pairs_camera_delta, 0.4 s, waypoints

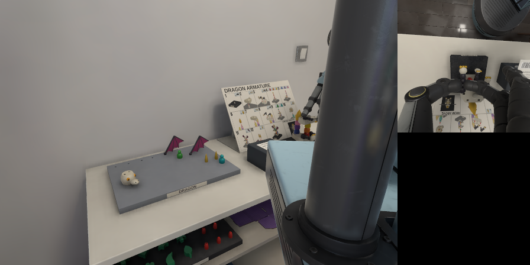R 513 -78 859, -3 95 30, -89 12 -45, 2, tips 0 -16 158, 30 94 177, 0 10 160, -30 102 174. Camera 409, -4 -94 -34

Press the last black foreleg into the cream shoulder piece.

position x=-8 y=-4 z=+8 rotation rx=+0.0 ry=+0.0 rz=-0.1 grip=-2 thumb thumb_x=+0 thumb_y=+7 thumb_z=-4 index index_x=+0 index_y=+1 index_z=+0 middle middle_x=+0 middle_y=-14 middle_z=-10 ring ring_x=+0 ring_y=+6 ring_z=-4
